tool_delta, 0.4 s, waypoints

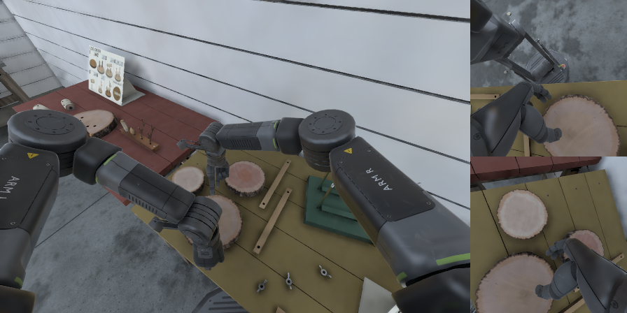R -78 581 383, -2 81 -59, 2 59 81, 66, tips 15 6 124, 24 87 126, 6 88 125, -10 40 66, -21 39 60. L -82 580 193, 2 81 59, 2 -59 81, 65, tips 15 -7 124, 24 -87 126, 6 -87 125, -10 -40 66, -21 -39 60. Base. Camera 685, 0 73 68, 100 0 0

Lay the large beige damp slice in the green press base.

R501516541500500500499t500500500i500499500m500500500r500500501l500500499 L502484541500500500501t500500500i500501500m500500500r500500499l500500499 B500500500
